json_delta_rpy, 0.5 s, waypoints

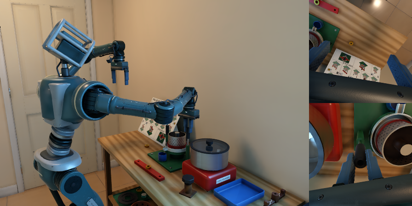R 512 -400 211, -1 0 -100, -1 100 0, 21. L 352 -15 462, 0 0 -100, 0 100 0, 110. Base. Camera -492 -1146 640, 69 69 -22, 70 -71 -2

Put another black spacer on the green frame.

{"right": {"position": {"x": -0.2, "y": 0.1, "z": -44.0}, "rotation": {"roll": 0.0, "pitch": -0.2, "yaw": 0.0}, "grip": 0.33}, "left": {"position": {"x": -0.1, "y": 0.1, "z": 0.0}}, "base": {"forward": -0.1, "left": 0.1, "turn_left": 0.0}}
